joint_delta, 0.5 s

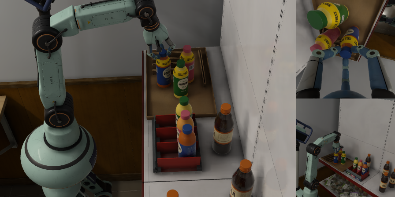R joints -9 -6 87 7 79 -149, 417 95 174, 23 18 -96, -91 40 -14, 31, tips 0 -22 147, 20 12 147, -21 12 146. Torso joints 304. Base. Camera 393 -1190 1199, -3 71 -70, 100 -2 -6

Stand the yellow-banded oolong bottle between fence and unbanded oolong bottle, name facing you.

R498503490498510503480t500518491i477486487m524487488 B500500500
